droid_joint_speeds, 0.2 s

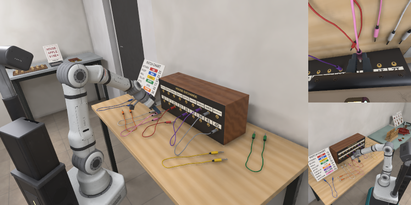R joints 7 1 124 -35 28 56, 528 -123 94, 46 -34 -82, 59 81 0, 12. Torso joints 290. Base. Camera -424 -698 682, 77 48 -43, 48 -87 -11

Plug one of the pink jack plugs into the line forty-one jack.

[0.44, -0.23, -0.18, 0.73, 0.14, -1.14, 1.00, 0.000, 0.000, 0.000, 0.00]
